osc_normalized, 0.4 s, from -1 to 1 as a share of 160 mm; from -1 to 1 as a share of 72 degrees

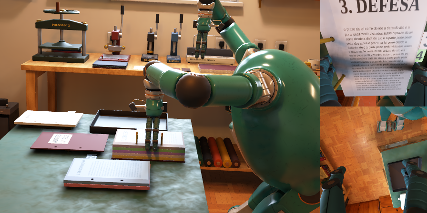R 308 -226 280, 0 0 -100, 0 100 0, 126, tips 0 -75 146, 12 74 147, -12 74 147. L 386 272 41, -4 -1 -100, 14 -99 0, 126, tips 0 90 136, 12 -91 135, -12 -89 137. Base. Camera 69 1699 538, 20 -95 -25, -97 -22 5

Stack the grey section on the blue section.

[0.000, 0.000, 0.000, 0.000, 0.000, 0.000, -1.00, 0.000, 0.000, 0.000, 0.000, 0.000, 0.000, 0.000, 0.000, 0.000, 0.000, 0.001, 0.047, 0.001, -0.003, -0.006, -1.00, 0.000, 0.009, -0.003, 0.000, -0.006, -0.003, 0.000, -0.006, -0.003, 0.000, 0.000, 0.000]
